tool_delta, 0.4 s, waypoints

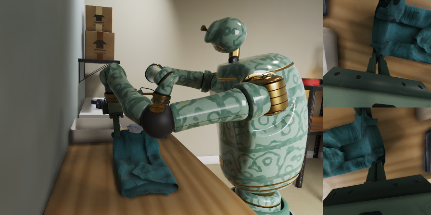R -24 242 886, -20 98 4, -23 -9 97, 4. L -153 242 855, 6 99 11, 24 9 -97, 8. Base. Camera 337, 1 16 99, 100 -5 0

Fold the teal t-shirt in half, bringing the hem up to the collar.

R501492493500500500499 L500508492501501500500 B500500500
